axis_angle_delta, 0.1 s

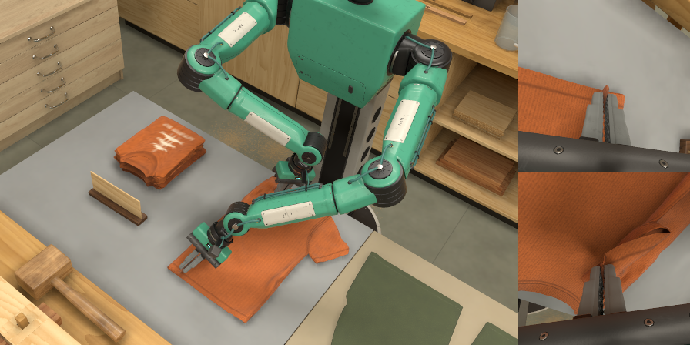R 422 39 64, 14 -30 -94, 75 -59 30, 3. L 780 -19 36, 54 -39 -75, 0 -89 46, 4. Base. Camera 1434 567 1304, -60 -36 -72, -58 81 8

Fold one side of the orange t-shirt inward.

right position: -0.1 1.2 -1.7; rotation: -0.56 0.26 0.78 4.5; gripper: 0.0
left position: 0.0 0.0 0.0; gripper: 0.6
base: 0.0 0.0 0.0
